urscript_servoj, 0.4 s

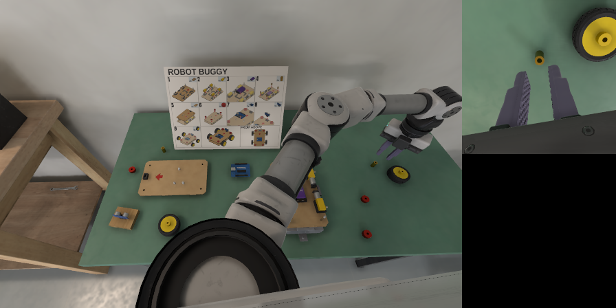R joints 34 92 99 54 84 83 141, 570 -589 79, 1 -1 -100, -75 -66 0, 22. Torso joints 652. Base. Head -7 54. Camera 242 -9 634, 58 -7 -81, -13 -99 0
servoj([0.5978, 1.5999, 1.7291, 0.9410, 1.4637, 1.4542, 2.4650])
rq_move(205)
set_torso([0.652])
set_base([0.000, 0.000, 0.0000])
set_head([-0.1284, 0.9484])

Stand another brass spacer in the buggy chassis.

servoj([0.6067, 1.5439, 1.7552, 0.9243, 1.4909, 1.4013, 2.4687])
rq_move(198)
